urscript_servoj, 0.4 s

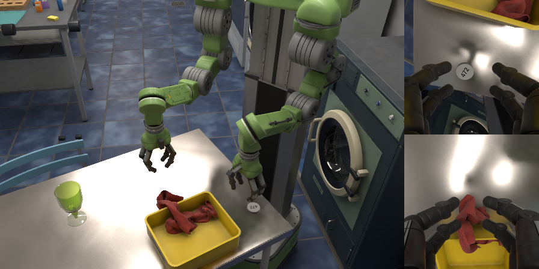R joints -14 -13 82 43 121 146 -24, 496 -95 152, 0 0 -100, -93 36 0, 30, tips 18 -23 147, 18 23 146, -18 23 147, -18 -23 147. L joints -3 -51 86 76 123 144 -152, 373 183 113, 0 0 -100, -13 -99 0, 54, tips 19 35 146, 18 -35 147, -18 -35 147, -18 35 147. Torso joints 678. Base. Camera 1125 638 1016, -60 -51 -61, -65 76 0
servoj([-0.2414, -0.2286, 1.4303, 0.7504, 2.1160, 2.5537, -0.4167]) # right
rq_move(194) # right
set_thumb([0.018, -0.023, 0.147]) # right
set_index([0.018, 0.023, 0.146]) # right
set_middle([-0.018, 0.023, 0.147]) # right
set_ring([-0.018, -0.023, 0.147]) # right
servoj([-0.0493, -0.8918, 1.4927, 1.3310, 2.1542, 2.5052, -2.6443]) # left
rq_move(146) # left
set_thumb([0.019, 0.035, 0.146]) # left
set_index([0.018, -0.035, 0.147]) # left
set_middle([-0.018, -0.035, 0.147]) # left
set_ring([-0.018, 0.035, 0.147]) # left
set_torso([0.678])
set_base([0.000, 0.000, 0.0000])

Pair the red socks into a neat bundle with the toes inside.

servoj([-0.2416, -0.2322, 1.4252, 0.7574, 2.1203, 2.5486, -0.4123]) # right
set_thumb([0.018, -0.024, 0.147]) # right
set_index([0.018, 0.023, 0.147]) # right
set_middle([-0.018, 0.022, 0.146]) # right
servoj([-0.1543, -0.5020, 1.4279, 1.0538, 2.0565, 2.6254, -2.1277]) # left
set_thumb([0.019, 0.035, 0.147]) # left
set_ring([-0.018, 0.034, 0.147]) # left
set_torso([0.680])
set_base([0.000, 0.000, 0.0001])
